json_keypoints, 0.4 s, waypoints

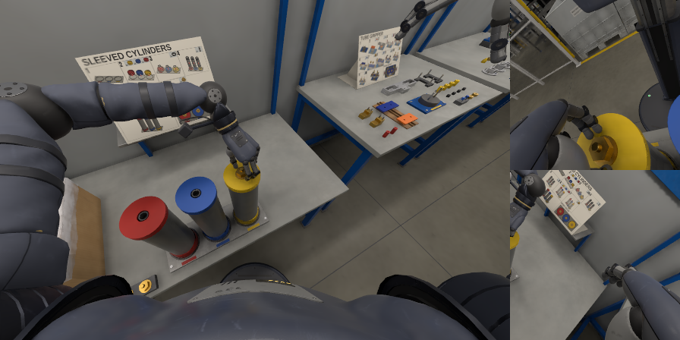R 501 -360 1368, -1 0 -100, 71 70 0, 96, tips 15 -32 111, 21 124 112, 4 125 112, -12 126 109, -30 121 88. L 426 40 1068, 0 1 -100, 68 74 1, 42, tips 16 -18 124, 24 -76 125, 7 -75 125, -10 -40 63, -22 -40 57. Base. Head 0 55. Camera 122 0 1504, 57 0 -82, 0 -100 0
{"right": {"points": [502.1, -359.4, 1488.0, 460.2, -400.3, 1368.3, 542.6, -318.7, 1367.8], "thumb": [15.4, -32.1, 110.9], "index": [21.3, 124.5, 111.8], "middle": [3.5, 124.8, 112.2], "ring": [-12.0, 126.3, 109.1], "little": [-29.5, 121.4, 87.8]}, "left": {"points": [425.3, 39.0, 1188.4, 446.8, 62.7, 1068.7, 404.7, 16.8, 1068.2], "thumb": [15.8, -18.2, 124.1], "index": [24.2, -75.7, 125.3], "middle": [6.6, -75.2, 125.0], "ring": [-9.9, -40.3, 62.7], "little": [-22.0, -39.9, 56.6]}, "base": [0.0, 0.0, 0.000], "head": [-0.001, 0.960]}

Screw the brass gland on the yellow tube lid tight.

{"right": {"points": [501.3, -359.4, 1487.1, 460.0, -400.7, 1367.3, 541.3, -317.9, 1366.9], "thumb": [15.3, -32.2, 110.9], "middle": [3.6, 124.9, 112.2], "ring": [-12.0, 126.3, 109.2], "little": [-29.5, 121.6, 87.8]}, "left": {"points": [425.5, 39.0, 1188.5, 440.8, 66.5, 1068.6, 410.7, 12.1, 1068.4], "thumb": [16.1, -18.6, 124.1], "index": [23.8, -75.5, 125.3], "middle": [5.6, -75.1, 125.0], "ring": [-10.0, -40.6, 65.4], "little": [-21.6, -39.8, 57.0]}}
